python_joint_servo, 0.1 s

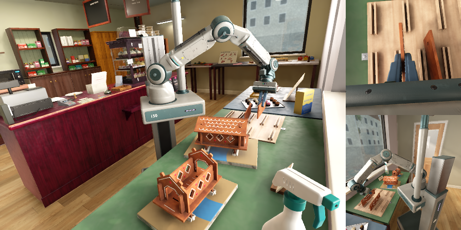R joints -61 56 29 83 130 -81 154, 262 494 102, 39 -42 -82, -72 -70 2, 5. Torso joints 494. Base. Camera 1108 -106 431, -93 14 -34, 18 98 -10
arm.servo_j([-1.064, 0.979, 0.509, 1.442, 2.262, -1.412, 2.682])
arm.gripper.move(0.005)
torso.move(0.494)
base.move(0.000, 0.000, 0.000)

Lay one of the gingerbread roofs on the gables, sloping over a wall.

arm.servo_j([-0.983, 0.889, 0.524, 1.509, 2.300, -1.455, 2.593])
arm.gripper.move(0.006)
